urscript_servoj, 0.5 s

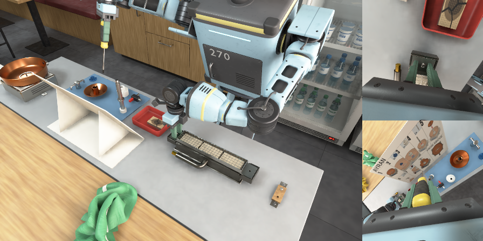R joints 145 83 -89 122 100 -101 -111, 394 -408 380, 32 1 -95, -46 -87 -16, 29. L joints 90 3 -86 91 -113 93 -4, 406 -66 61, -1 0 -100, -100 1 1, 24. Torso joints 440. Base. Camera 1005 387 802, -60 -43 -67, -57 82 -1
servoj([2.5305, 1.4496, -1.5460, 2.1269, 1.7382, -1.7662, -1.9389]) # right
rq_move(188) # right
servoj([1.5655, 0.0490, -1.5050, 1.5825, -1.9665, 1.6217, -0.0719]) # left
rq_move(200) # left
set_torso([0.440])
set_base([0.000, 0.000, 0.0000])

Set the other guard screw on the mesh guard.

rq_move(254) # right
servoj([1.5949, 0.2487, -1.4627, 1.8108, -1.9140, 1.6703, -0.0571]) # left
set_base([0.000, 0.000, -0.0001])
